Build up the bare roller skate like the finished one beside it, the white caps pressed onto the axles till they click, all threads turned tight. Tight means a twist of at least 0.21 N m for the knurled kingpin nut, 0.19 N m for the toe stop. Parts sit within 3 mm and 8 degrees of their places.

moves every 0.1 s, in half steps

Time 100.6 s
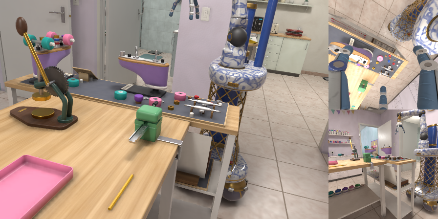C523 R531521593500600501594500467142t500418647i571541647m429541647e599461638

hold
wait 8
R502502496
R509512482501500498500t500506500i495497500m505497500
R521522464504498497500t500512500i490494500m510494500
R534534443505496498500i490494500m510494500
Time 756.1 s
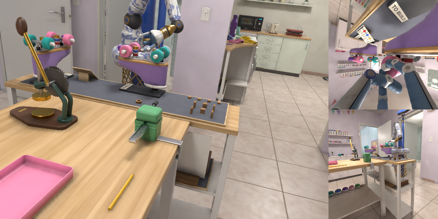C523 R472565594421546460522461411024t500529602i513508647m485507648e488467645

hold
R500498502
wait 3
R502498502
R502498504
hold
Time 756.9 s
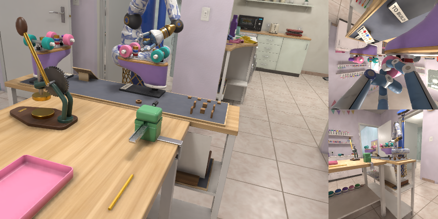C523 R472565594421547460522461410025t500529602i513509648m485509648e488467645

hold
hold
Ri505503499m494503500
Rm495503499
hold
Ri505503500m497502500
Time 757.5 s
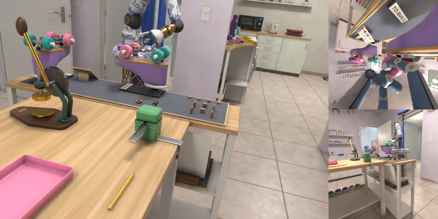C523 R472565594421547460522461411032t500529602i517512647m481511647e488467645

Ri503501500m499501500
R500500500i502500500
Rm500500499
Ri500499500
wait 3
R514492506
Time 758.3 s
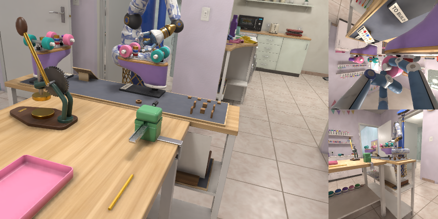C523 R472565594421547460522461410034t500529602i520512647m480512647e488467645

R530482515
R548472525
R558462527502506498500
R552450507510524490500
R538442483516542478500
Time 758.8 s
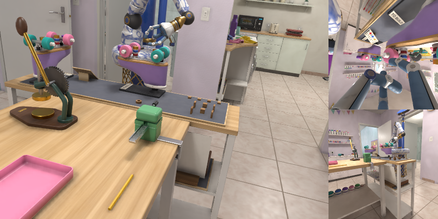C523 R486554599420553472509465407033t500529602i520512647m480512647e487465649

R521442464521550470500
R509446456523548464500
R501450452521544460500
R497450452519540456500
R495450454515536450500
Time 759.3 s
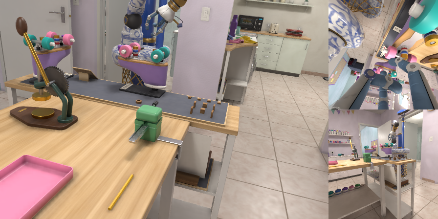C523 R488541588444581517460491409034t500529602i520512647m480512647e479465641

R493450454511530448500
R493450452505526444500
R493450452501522442500
R493450454495516444500
R493450454491510450500
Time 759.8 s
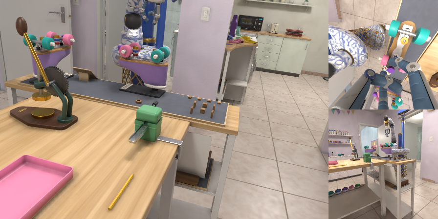C523 R488527575497597525445519419034t500529602i520512647m480512647e467464637

R495454458489506460500
R497460462489504468500
R496470472490502478500
R496480482494502488500
R500488490496502494500
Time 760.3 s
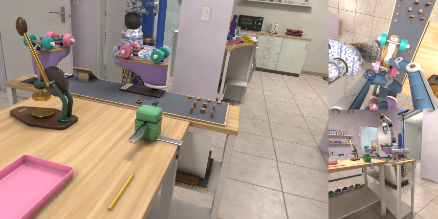C523 R488518567520597517447525419034t500529602i520512647m480512647e462464636

R500494494498500496500
hold
hold
hold
hold
Rt500488521i497498500m503498500
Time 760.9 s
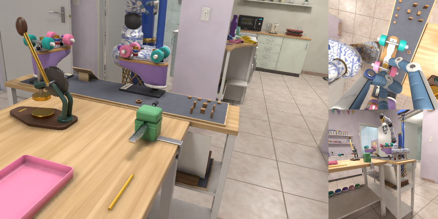C523 R488518566521596516448525419034t500529602i520512647m480512647e461464636

Rt500453542i502501500m499501500
Rt500445540i507504500m493504500
Rt500451524i512507500m488507500
Rt500468507i515509500m485509500
Rt500480502i516509500m484509500
